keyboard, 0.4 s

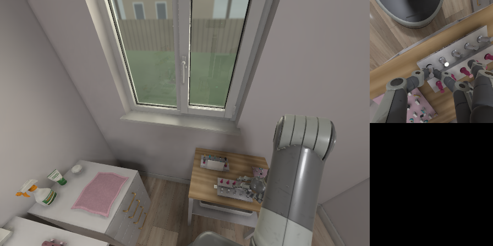R 416 837 340, -14 98 12, -74 -19 64, 6, tips 0 -17 175, 30 95 176, 0 12 178, -30 95 176. Base. Camera 891, 0 62 79, 100 0 0

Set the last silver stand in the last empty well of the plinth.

> d2 f6 s1 k1 l1 x6
